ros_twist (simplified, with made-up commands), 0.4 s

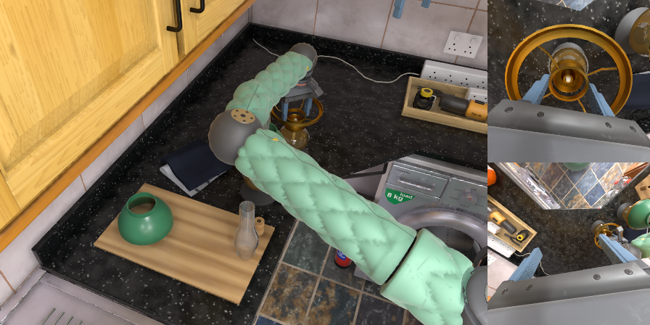R 689 -276 552, 0 0 -100, 0 100 0, 110. L 866 -63 180, 0 0 -100, 26 97 0, 71. Base. Camera 53 752 1027, 58 -43 -69, -59 -81 1

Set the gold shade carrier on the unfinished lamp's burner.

right_twist: {linear: {x: -0.001, y: 0.000, z: 0.000}, angular: {x: 0.00, y: 0.00, z: 0.00}}
right_gripper: {position: 0.110}
left_twist: {linear: {x: -0.005, y: -0.004, z: -0.009}, angular: {x: 0.00, y: 0.00, z: 0.00}}
left_gripper: {position: 0.065}
cmd_vel: {linear: {x: 0.000, y: 0.000}, angular: {z: 0.000}}
